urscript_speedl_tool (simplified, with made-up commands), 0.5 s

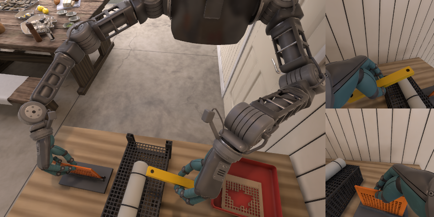R -332 585 192, 58 81 -9, -20 3 -98, 0, tips 15 40 124, 24 52 126, 6 53 125, -10 40 63. L 44 456 110, -55 83 12, 16 -4 99, 19, tips 14 -31 124, 24 -64 125, 6 -64 125, -11 -42 57. Base. Camera 728, -1 79 61, 100 1 0

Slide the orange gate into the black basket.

right: speedl(in_tool([0.028, -0.004, -0.032, 0.00, 0.00, 0.00]), a=5)
right: rq_move(255)
right: set_thumb([-0.008, -0.022, 0.037])
right: set_index([0.005, 0.014, 0.013])
right: set_middle([0.000, 0.014, 0.015])
right: set_ring([0.000, 0.001, -0.009])
left: speedl(in_tool([0.000, 0.000, 0.000, 0.00, 0.00, 0.00]), a=5)
left: rq_move(245)
left: set_thumb([0.000, 0.000, 0.000])
left: set_index([0.000, 0.000, 0.000])
left: set_middle([0.000, 0.000, 0.000])
left: set_ring([0.000, 0.000, 0.000])
set_base([0.000, 0.000, 0.000])
